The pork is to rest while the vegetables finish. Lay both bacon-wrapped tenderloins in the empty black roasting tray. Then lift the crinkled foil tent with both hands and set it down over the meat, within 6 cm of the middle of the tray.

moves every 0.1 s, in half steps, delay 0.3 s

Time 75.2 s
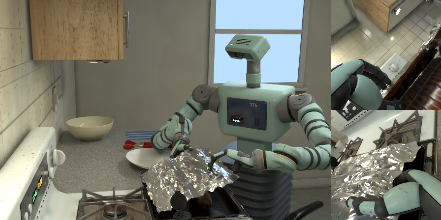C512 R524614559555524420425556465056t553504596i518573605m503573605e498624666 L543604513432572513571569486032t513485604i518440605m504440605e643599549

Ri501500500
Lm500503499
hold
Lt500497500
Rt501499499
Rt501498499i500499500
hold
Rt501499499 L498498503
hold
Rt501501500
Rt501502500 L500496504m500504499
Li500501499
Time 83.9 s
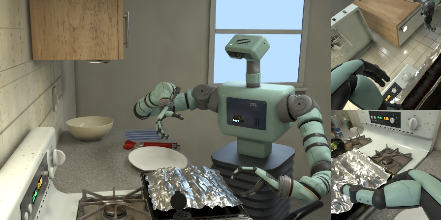C512 R512595594558566453422528444053t570507587i518573605m503573605e477592689 L561614512413549508547587483045t512490605i518432605m503432605e647624563

L512432493504500472500
L509432494504500472500
L508440495503500476500
L507456497502500482500
L504472498502500489500
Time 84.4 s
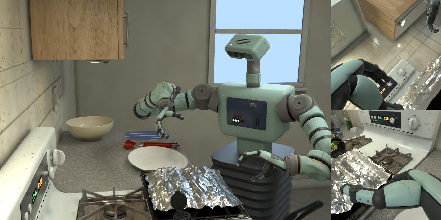C512 R512594594558566453422527444053t570507587i518573605m503573605e477592689 L566599510427568511566574486045t512490605i518432605m503432605e655609554

L503486499
hold
hold
hold
hold
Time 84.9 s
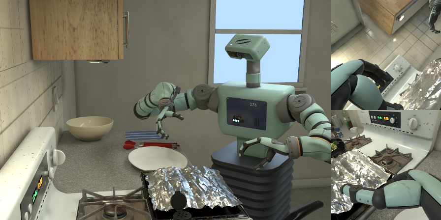C512 R512595594558566453422528444053t570507587i518573605m503573605e477592689 L567593509434574512573567487045t512490605i518432605m503432605e655602551

hold
L502498504
hold
hold
hold
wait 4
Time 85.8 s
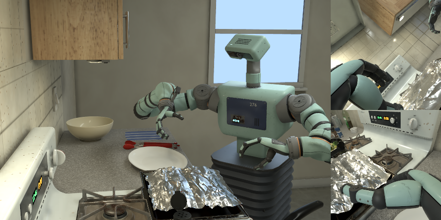C512 R512594594558567453422527444053t570507587i518573605m503573605e477592689 L567593509434574512573568487045t512490605i518432605m503432605e656602551

hold
hold
hold
hold
hold
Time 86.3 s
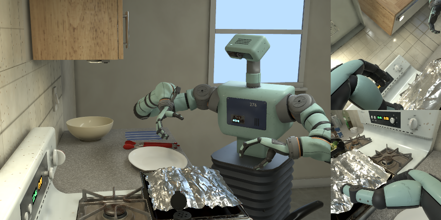C512 R512595594558566453422527444053t570507587i518573605m503573605e477592689 L567593509434574512573568487045t512490605i518432605m503432605e656602551

done
